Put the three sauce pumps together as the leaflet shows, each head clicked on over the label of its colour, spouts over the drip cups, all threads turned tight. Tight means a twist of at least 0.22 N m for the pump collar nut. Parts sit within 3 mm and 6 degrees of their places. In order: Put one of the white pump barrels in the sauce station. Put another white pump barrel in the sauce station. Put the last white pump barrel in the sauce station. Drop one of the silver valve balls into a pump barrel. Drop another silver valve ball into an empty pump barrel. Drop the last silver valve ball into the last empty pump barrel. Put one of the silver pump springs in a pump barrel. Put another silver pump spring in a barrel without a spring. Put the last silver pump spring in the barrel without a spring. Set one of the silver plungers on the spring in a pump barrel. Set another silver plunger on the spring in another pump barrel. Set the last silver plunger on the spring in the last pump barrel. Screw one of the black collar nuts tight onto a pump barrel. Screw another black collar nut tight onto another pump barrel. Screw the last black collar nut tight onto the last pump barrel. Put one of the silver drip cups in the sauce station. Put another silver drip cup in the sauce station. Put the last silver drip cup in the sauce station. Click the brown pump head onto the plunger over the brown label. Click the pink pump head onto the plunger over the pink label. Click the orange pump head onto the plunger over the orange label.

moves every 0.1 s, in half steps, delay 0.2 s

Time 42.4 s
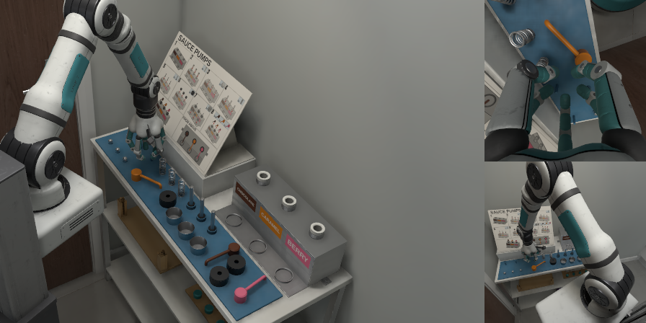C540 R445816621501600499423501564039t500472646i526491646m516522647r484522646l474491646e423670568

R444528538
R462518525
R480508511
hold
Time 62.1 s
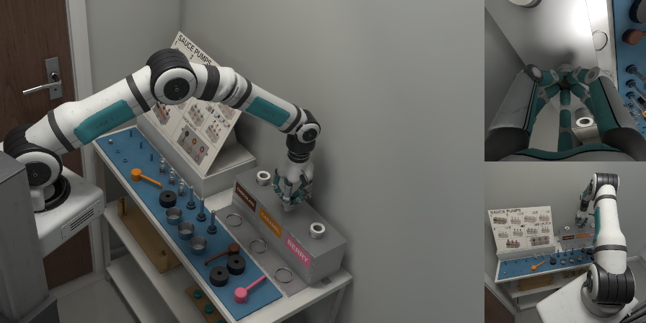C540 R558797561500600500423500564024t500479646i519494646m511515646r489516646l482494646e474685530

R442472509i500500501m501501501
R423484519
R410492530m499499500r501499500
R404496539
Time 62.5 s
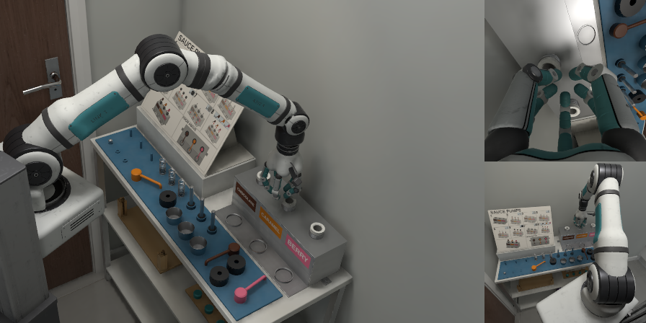C540 R544792564500600500423500564028t500479647i521493647m513518647r487518647l480494646e466675531

R402500544
R403504547
R405506548
R404508550
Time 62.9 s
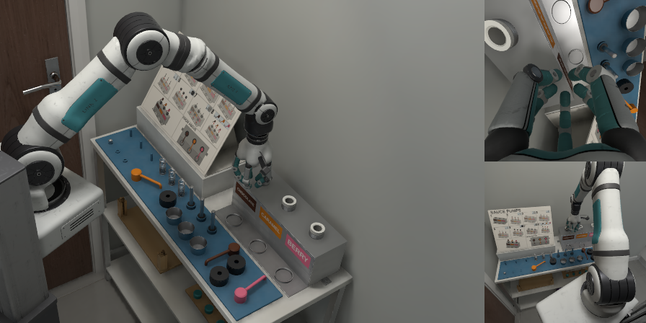C540 R523793574501600500423501564027t500479647i521493647m513518647r488517647l480494646e456665534

R406510550
R408510551
R408510551
R407512553
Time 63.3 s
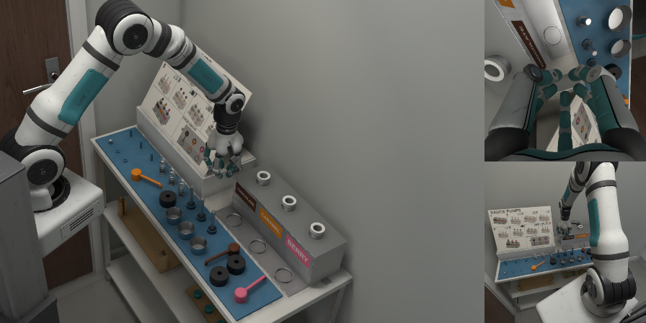C540 R502795586501600500423501564027t500479647i521493647m513518647r488517647l480494646e447661539

R409514554
R409514554
R411514555
R411516555
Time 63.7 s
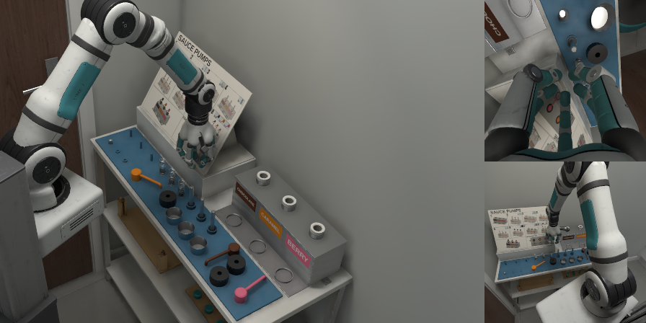C540 R482799598501600500423501564027t500479647i521493647m513518647r488517647l480494646e438660546

R413518555
R413518555
R415516556
R414518558
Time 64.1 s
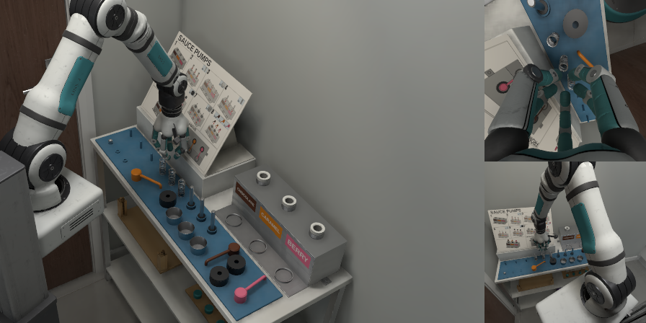C540 R465803609501600499423501564027t500479647i521493647m513518647r488517647l480494646e431661554

R414520558
R416520559
R418520559
R418522559
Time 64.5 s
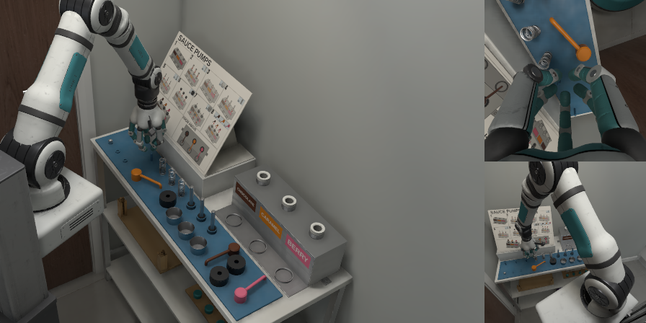C540 R443808625501600499423501564027t500479647i521493647m513517647r488517647l480494646e423665563

R418524559
R421526561
R422526564
R431530565
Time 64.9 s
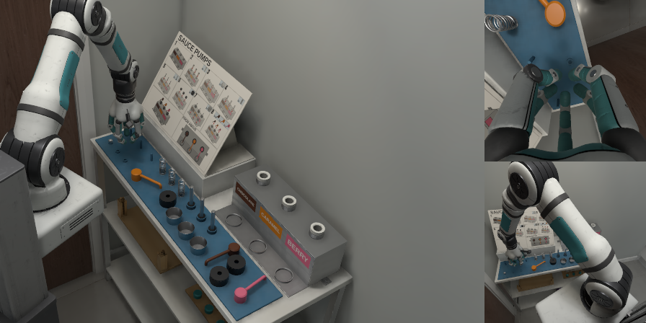C540 R427813637501600499423501564027t500479647i521493647m513517647r488517647l480494646e414673572

R441536567
R457536558
R476532544
R491520527
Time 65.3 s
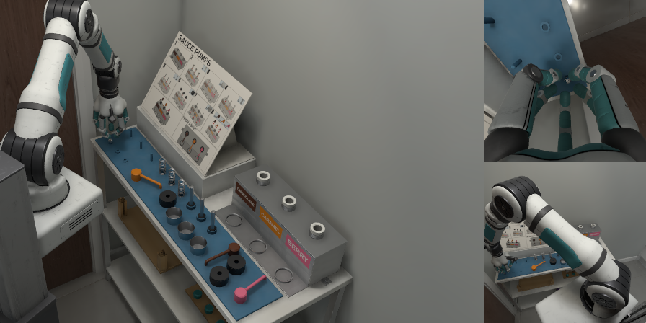C540 R413822653501600499423501564027t500479647i521493647m513518647r488517647l480494646e408685581

R498506510
hold
hold
hold
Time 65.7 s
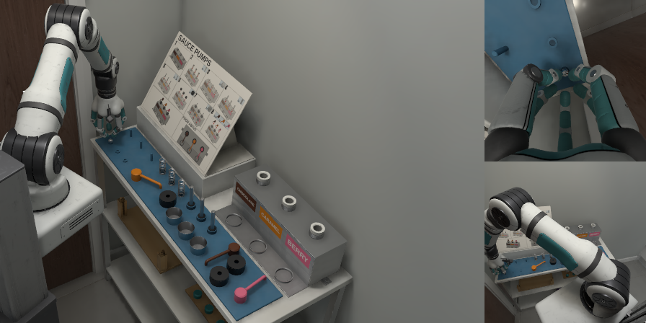C540 R413824656500600500423500564027t500479647i521493647m513518647r488517647l480494646e407689583

hold
hold
R502498494
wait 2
R501498498
hold
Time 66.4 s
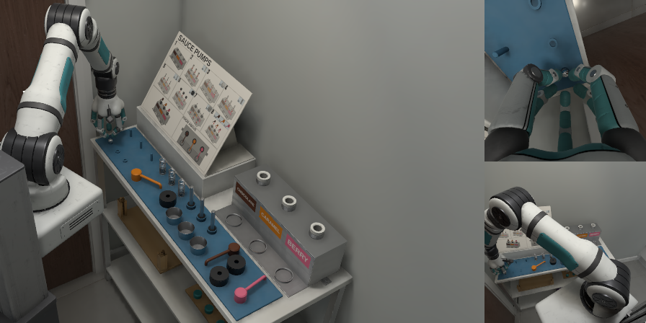C540 R413824655500600500423500564027t500479647i521493647m513517647r488517647l480494646e407689583

R501500498
R501514498
R501528498
R502530496
R502526496t500502500i498501500m499498500r501499500l501500500
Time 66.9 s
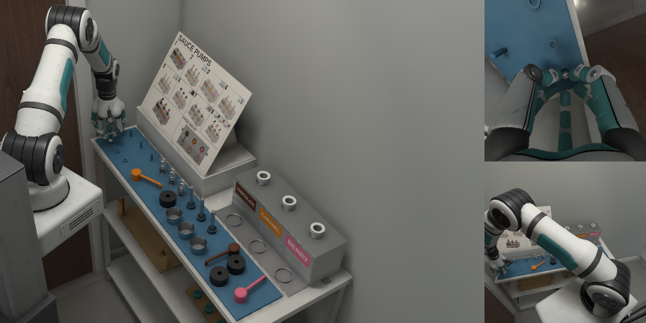C540 R413827655500600500423500564027t500479647i521493647m513517647r488517647l480494646e407691584

R501522498t500505500i494502500m497496500r503496500l504501500
R501518498t500505500m497496500
R501510498t500505500i494502500m497495500r503496500l505501500
Rt500505500i495502499m497495500r503496500l505502500
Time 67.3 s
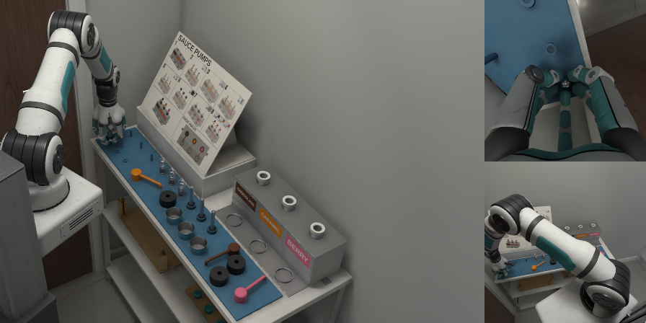C540 R413833655500600500423500564020t500483647i517494647m511515647r489515647l482494647e408695586

Rt500504500m497496500r503496500l505502500
Rt500502499i496501498m498498499r501498499l502501499
R501498498t500505497i492502496m495494495r504495496l506502496
R504482495t500509494i488504493m492491492r506491493l510503493
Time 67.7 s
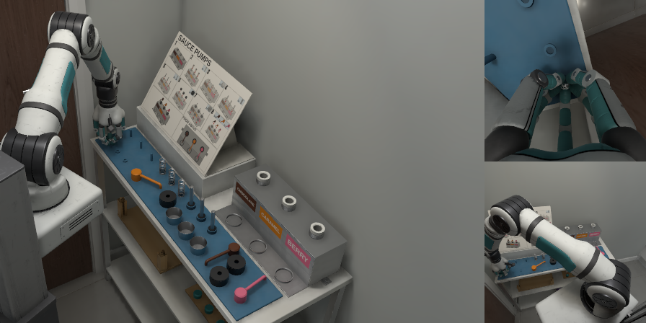C540 R413833655500600500423500564013t500486647i514495647m509511647r492511647l486496647e408695586

R511460489t500509494i487504492m492490492r507490492l511503493
R524440477
R540432465
R556436452r507491494l510503494
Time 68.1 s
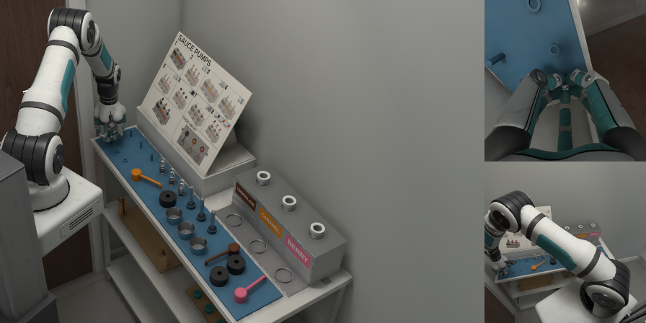C540 R416826653500600500423500564010t500487646i512496646m507510646r492510645l487496645e409689583

R567444441
R573450437
R577456438
R578460436
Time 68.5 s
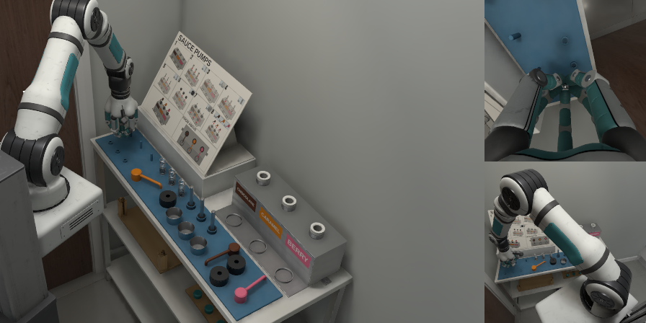C540 R430813641500600500423500564010t500487646i512496646m507510646r492510645l487496645e416675573

R579464437
R581466438
R582468436
R582470436
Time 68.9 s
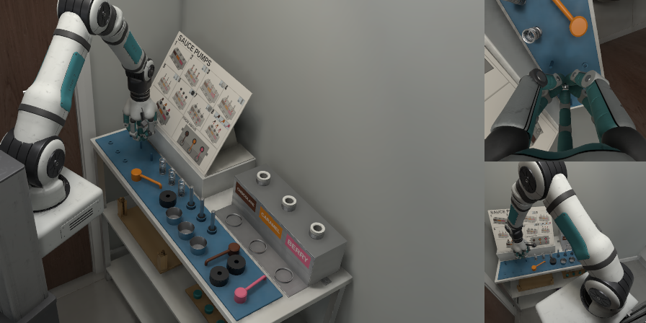C540 R450805626500600500423500564010t500487646i512496646m507510646r492510645l487496645e424667564

R584472437
R585472439
R585474439
R587476440
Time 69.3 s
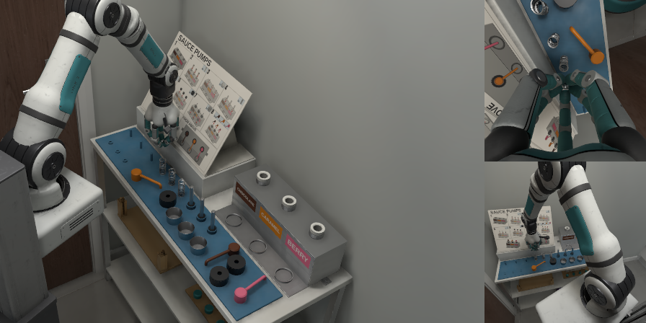C540 R466799614500600500423500564010t500487646i512496646m507510646r492510645l487496645e431662554

R587478440
R588480443
R589482445
R591484446m494490493
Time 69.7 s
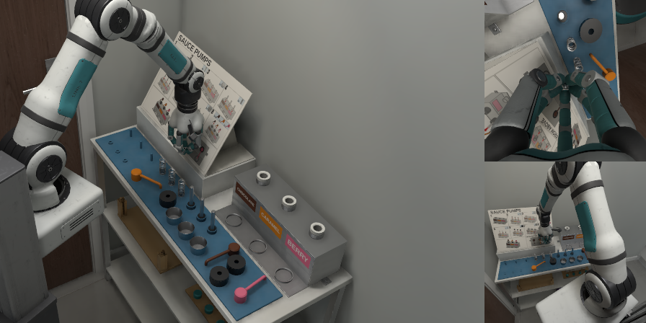C540 R488794600500600500423500564010t500487646i512496646m507510646r492510645l487496645e438660547

R592484449
R593486451
R596490455
R598494460
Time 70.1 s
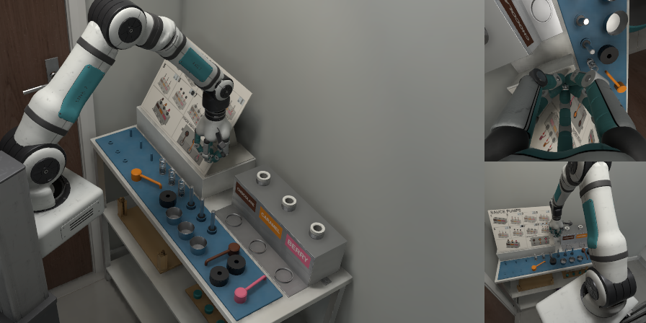C540 R509791590500600500423500564010t500487646i512496646m508510645r492510645l487496645e447662541

R601496470
R600502482
R595510493
R576514505
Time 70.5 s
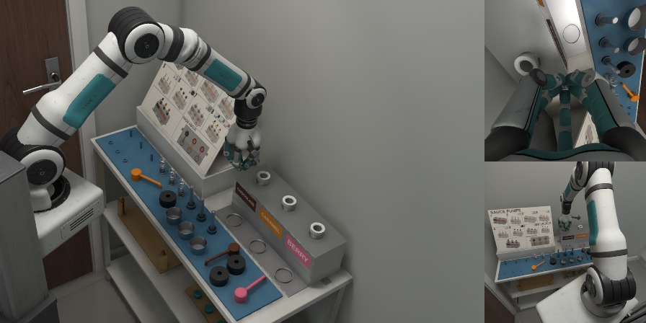C540 R528791584500600500423500564010t500487646i512496646m508510645r492510645l487496645e458670540

R552516510
R525520508
R506522502
R498512499
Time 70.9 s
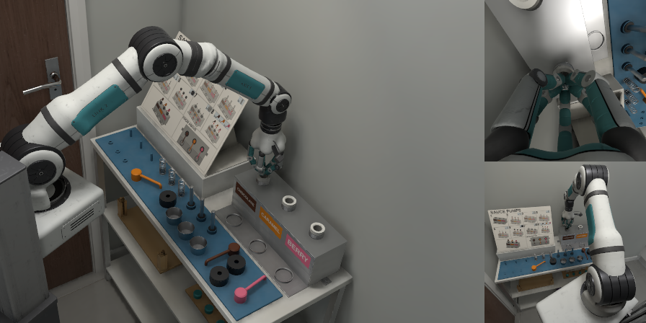C540 R541796586500600500423500564010t500487646i512496646m508510645r492510645l487496645e465680542

R498502499
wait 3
R498498499
R496498500i488502494m494490494
hold
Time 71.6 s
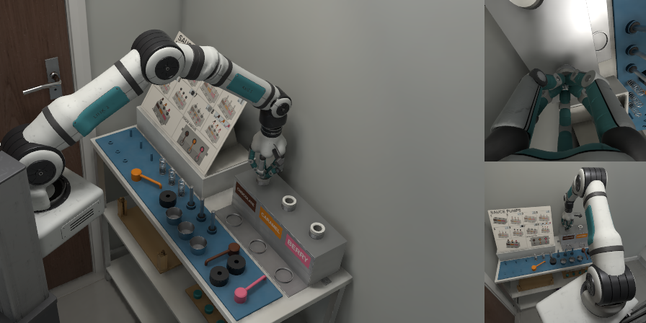C540 R541797586500600500423500564010t500487646i512496646m508510645r492510645l487496645e466681542

hold
hold
R498500499t500504498i494502497m497495497r503496497l505502497
R498502499t500501500i500501500m499500500r500499500l501500500
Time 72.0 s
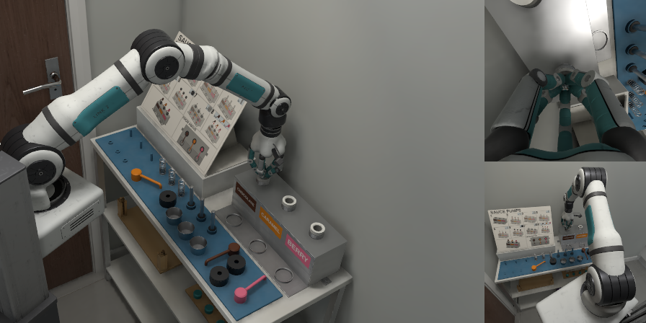C540 R541797586500600500423500564010t500487646i512496646m508510646r492510645l487496645e466681542

Rt500499500i501500500m500501500r500501500l499500500
Rm501500500r500501500
Rt500498499i501499499m501501499r500501499l499500499
Rt500498500r499501500
Rt500495500i504498500m503504500r497504500l496498500
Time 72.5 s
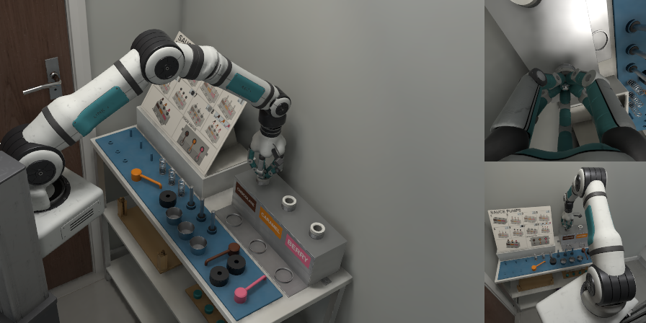C540 R541798586500600500423500564013t500485646i514495647m508511646r491512646l486496646e466681542

R497496497t500497500i502499500m502503500r498502500l498499500
R490482494500502500500t500493501i506498501m505507501r495506501l495498501
R480466490500506500500t500495501i507498501l496499501
R457460489500510500500l496499501
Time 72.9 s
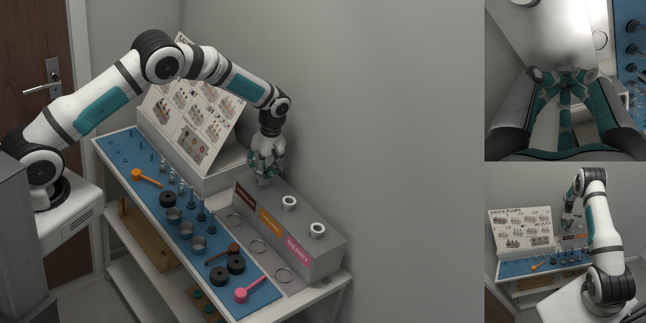C540 R540797586500600500423500564019t500482645i516494646m510514645r490514645l483494645e465680542

R435466489500514500500i503500500m501502501r499502501l497499501
R415476496500520500500i501500500
R399486504500524500500
R391498514499524502500
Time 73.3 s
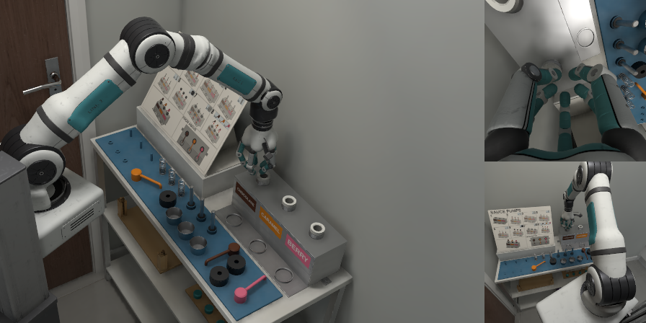C540 R527790584501600500431500572030t500477646i522493647m514519647r486518647l479493646e456668539

R393508519499522502500
R396518523500522500500
R400526524502524501500
R403538526501524503500
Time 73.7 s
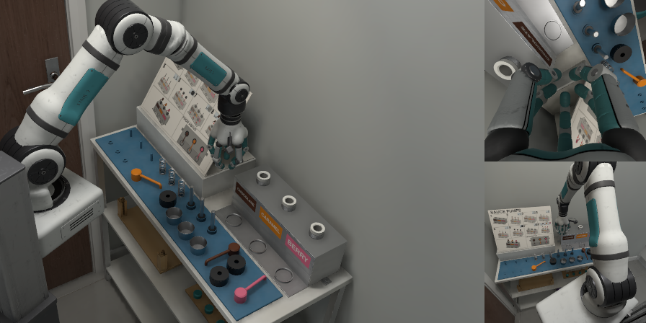C540 R503791588501600500445501584030t500477646i522493647m514519647r486518647l479493647e445660540

R410548526499524502500
R424562523500522500500
R439570516502520501500
R464560509502516501500
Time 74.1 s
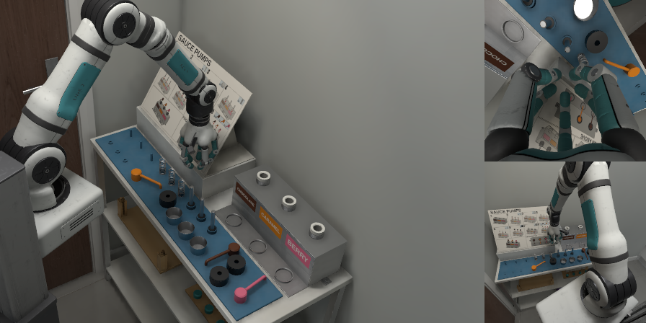C540 R484802594501600499461501592030t500477646i522493647m514519647r486518647l479493647e440661547

R483544504502512501500
R494524500
R499506497500502500500
hold
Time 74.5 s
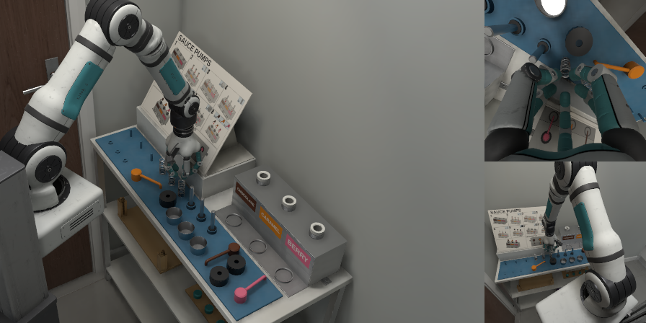C540 R479813596500600500470500595030t500477646i522493647m514519647r486518647l479493647e441666552

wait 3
R501498498
hold
R502498496
hold
hold
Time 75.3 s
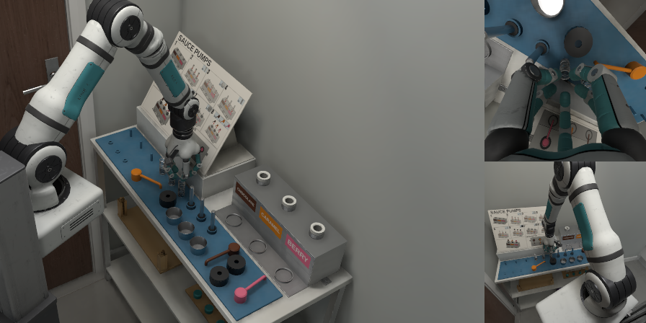C540 R479813596500600500470500595030t500477646i522493647m514519647r486518647l479493647e442666552

hold
R501516498
R501534498
R502534496
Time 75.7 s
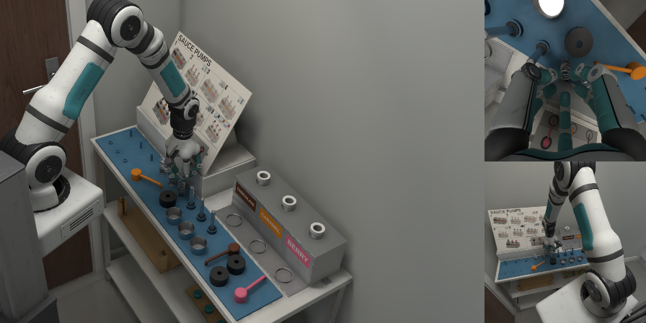C540 R479814596500600500470500595030t500477646i522493647m514519647r486518647l479493647e442667553

R502526496t500501500i498501500m499498500r501498500l502501500
R499522497t500505500i495502500m497496500r503496500l505502500
R499520497m497496500
R501512498t500505500i495502500m497495500r504496500l505502500
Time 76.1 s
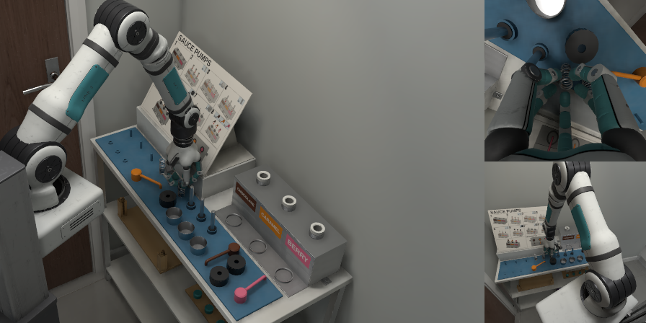C540 R479822596500600500470500595025t500480646i520494647m512517647r488516647l481494647e445671556

Ri497501499m498497499r502498499l502500499
Rt500503498i494502497m496495497r504495497l506502497
Rt500507496i488504493m492490493r508489493l512504493
R498494499t500512493i482506489m489485489r511485489l518506489
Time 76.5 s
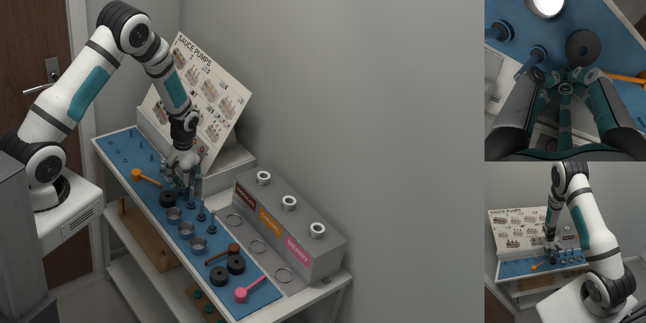C540 R479823595500600500470500595020t500482647i517495647m511514647r490514647l483495647e445672556

R500476500t500511494i483505490m490486490l517506490
R501456498
R507438492
R517430485i484506490
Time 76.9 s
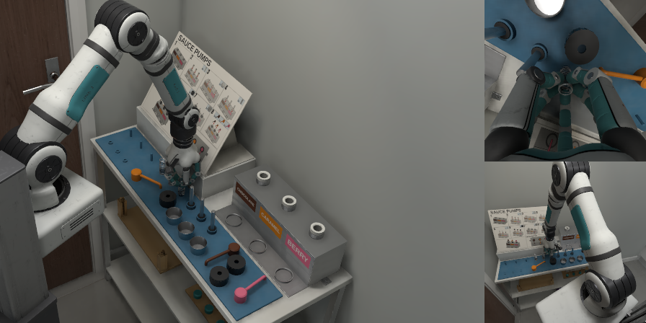C540 R479818596500600500470500595017t500484645i516495646m510513646r490513646l485495646e444669554

R536426476
R555428464
R569436457
R576448451
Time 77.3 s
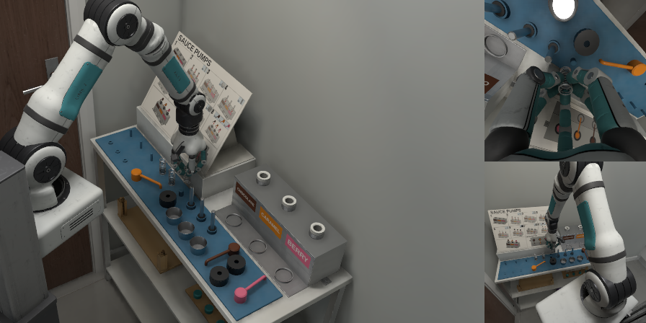C540 R487803591501600500470500595017t500484645i516495646m510513646r490513646l485495646e441661545

R579458448
R584464448500500500500
R585470446
R585476446
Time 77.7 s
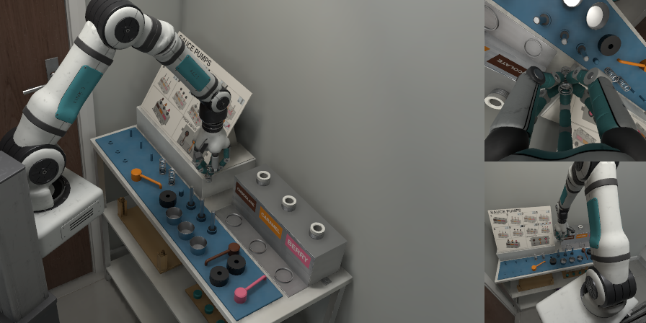C540 R507792578500600500470500595017t500484645i516495646m510513646r490513646l485495646e445659536

R585478446
R585480444
R585482444
R586484447
